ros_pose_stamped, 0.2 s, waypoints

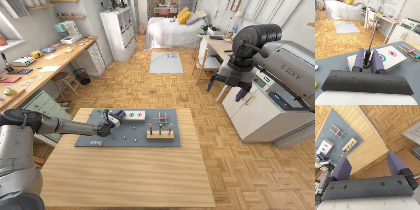R 624 -13 431, 0 0 -100, 0 -100 0, 94. L 484 507 85, 100 3 -9, 3 -100 0, 21. Base. Camera 227 41 700, 56 35 -75, 53 -85 0
right_pose: {position: {x: 0.6237, y: -0.0130, z: 0.4309}, orientation: {x: -1.000, y: 0.000, z: 0.000, w: 0.000}}
right_gripper: {position: 0.0940}
left_pose: {position: {x: 0.4838, y: 0.5071, z: 0.0852}, orientation: {x: -0.737, y: -0.010, z: -0.676, w: 0.011}}
left_gripper: {position: 0.0209}
base: {forward: 0.0000, left: 0.0000, turn_left: 0.000}

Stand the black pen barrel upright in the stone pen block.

right_pose: {position: {x: 0.6237, y: -0.0131, z: 0.4307}, orientation: {x: -1.000, y: 0.000, z: 0.000, w: 0.000}}
left_pose: {position: {x: 0.4844, y: 0.5071, z: 0.0854}, orientation: {x: -0.737, y: -0.011, z: -0.676, w: 0.011}}
left_gripper: {position: 0.0284}
base: {forward: 0.0001, left: -0.0001, turn_left: 0.000}
